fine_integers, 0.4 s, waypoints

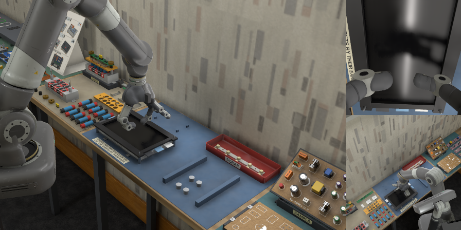R 461 240 75, 0 -1 -100, 88 47 0, 28, tips 0 -27 157, 30 121 160, 0 24 160, -30 121 160. Base. Camera 222 -1080 899, 23 83 -50, 97 -25 3
46084,23958,7461,16140,26884,-53,2772,0,-2682,15739,3034,12115,16016,0,2421,15966,-3034,12124,16009,0,0,0

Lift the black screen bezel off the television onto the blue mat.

45281,26507,7219,16142,26924,36,2783,0,-2742,15740,3034,12554,15586,0,2433,15958,-3034,12560,15582,-22,0,2
